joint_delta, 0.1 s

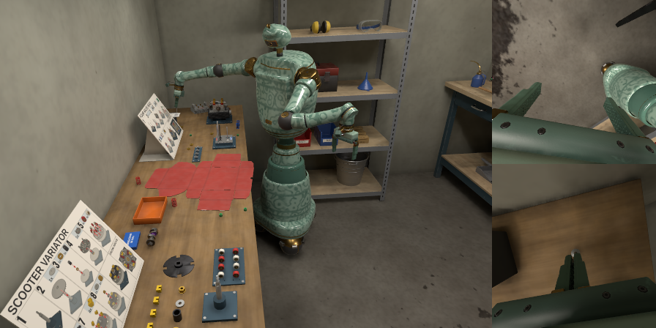R joints 44 78 -39 48 107 -80 23, 395 -757 76, 22 -14 -97, -56 -83 -1, 3. L joints 69 14 95 120 65 131 0, 154 573 83, 0 0 -100, 0 -100 0, 110. Torso joints 349. Base. Camera 1438 1523 832, -52 -72 -46, -80 60 -4

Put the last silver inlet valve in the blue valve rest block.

R508511504512505480513497 B500500500
